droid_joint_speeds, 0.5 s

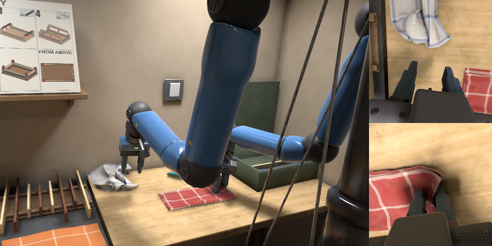R joints -23 8 84 2 -90 26, 451 -46 13, 0 5 -100, -5 -100 -5, 21. L joints 8 6 101 2 -89 -18, 535 270 108, 31 0 -95, -17 -98 -6, 44. Torso joints 755. Base. Camera -424 577 549, 85 -45 -26, -45 -89 5

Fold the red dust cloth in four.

[-0.01, 0.00, 0.00, 0.03, 0.02, 0.01, 0.92, 0.00, 0.00, 0.00, 0.00, 0.00, 0.00, 0.53, 0.000, 0.000, 0.000, 0.000]
